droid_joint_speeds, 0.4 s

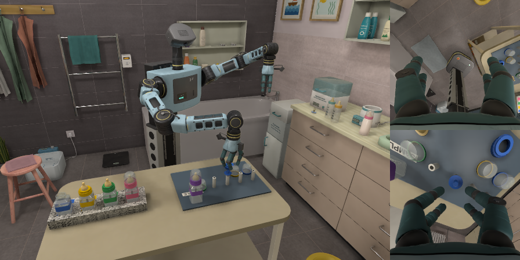R joints 70 25 -66 71 -112 98 131, 565 -154 136, -1 -1 -100, 1 100 -1, 36, tips 19 -26 131, 19 26 131, -19 26 131, -19 -26 131. L joints 130 70 -105 99 -73 110 -29, 428 366 368, 0 0 -100, 52 -86 0, 112, tips 19 66 131, 19 -66 131, -19 -66 131, -19 66 131. Torso joints 721. Base. Camera 1104 -968 757, -62 66 -42, 73 69 0

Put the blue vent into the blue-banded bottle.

[-0.04, -0.03, -0.03, -0.06, -0.03, -0.07, -0.02, 0.68, 0.000, 0.000, 0.000, 0.000, 0.000, 0.000, 0.000, 0.000, 0.000, 0.000, 0.000, 0.000, 0.00, 0.00, 0.00, 0.00, 0.00, 0.00, 0.00, 0.00, 0.000, 0.000, 0.000, 0.000, 0.000, 0.000, 0.000, 0.000, 0.000, 0.000, 0.000, 0.000, 0.000, 0.000, 0.000, 0.000]
